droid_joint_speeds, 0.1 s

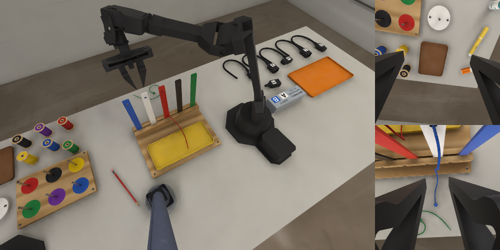R joints 46 25 59 16 108 55, 325 -122 214, -34 3 -94, 11 99 -1, 22. L joints 1 -19 90 -1 110 1, 301 470 321, -3 2 -100, -1 100 2, 66. Camera -105 -36 651, 41 -27 -87, -55 -84 0

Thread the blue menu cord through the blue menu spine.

[0.13, -0.19, 0.16, 0.11, 0.05, 0.14, 0.66, 0.00, 0.00, 0.00, 0.00, 0.00, 0.00, 0.00]
